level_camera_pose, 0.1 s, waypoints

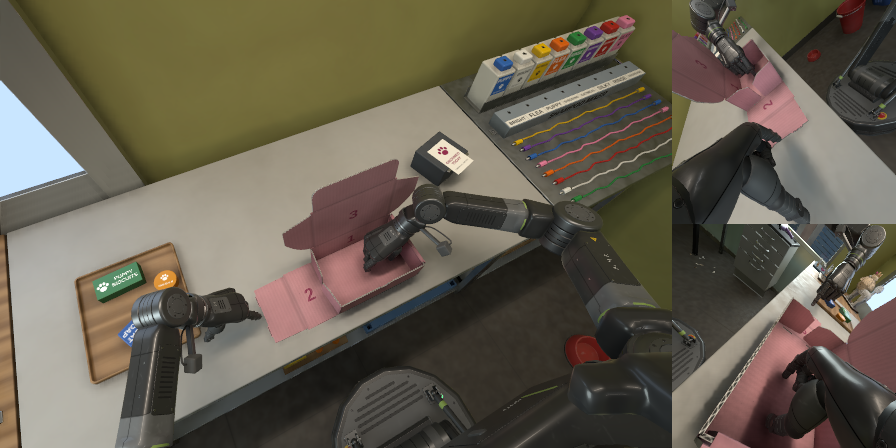R 145 842 362, -1 100 -1, -89 -1 -46, 38, tips 14 9 124, 15 79 125, 6 44 74, -10 40 66, -21 39 60. L -199 812 189, -12 99 -7, -88 -14 -46, 71, tips 15 12 123, 15 -106 124, 6 -43 75, -10 -41 66, -21 -39 60. Base. Camera 859, 3 87 49, 100 -4 0
R536711341499600499411499454038t500500500i500500500m500500500r500500500l500500500 L450703297488599493412486454071t500500500i500500500m500500500r500500500l500500500 B500500500

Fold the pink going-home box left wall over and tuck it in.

R536712340501600500411501454037t501506500i499510500 L451709297488599493412486454071r500501501
